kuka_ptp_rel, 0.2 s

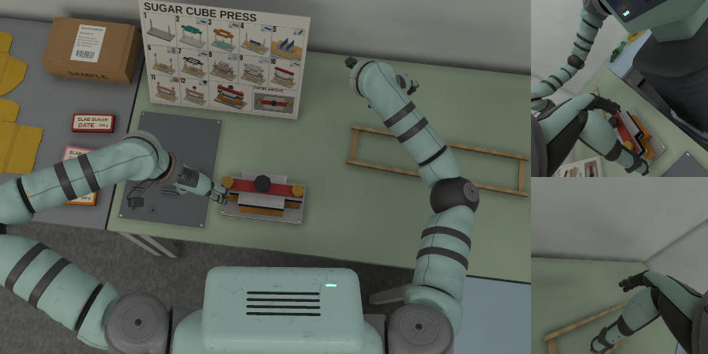R joints 69 38 -44 75 153 143 -142, 615 -255 199, 0 0 -100, 44 -90 0, 81, tips 12 -11 103, 20 89 104, 6 90 105. L joints 86 87 -77 130 140 -60 -31, 340 170 247, 1 0 -100, 12 99 0, 81, tips 13 10 103, 20 -89 104, 6 -89 106. Torso joints 263. Base. Camera 83 21 1234, 29 1 -96, 4 -100 0

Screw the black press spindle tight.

L: PTP_REL {A1 -0.22, A2 1.80, A3 0.13, A4 1.08, A5 -0.41, A6 0.89, A7 0.77}
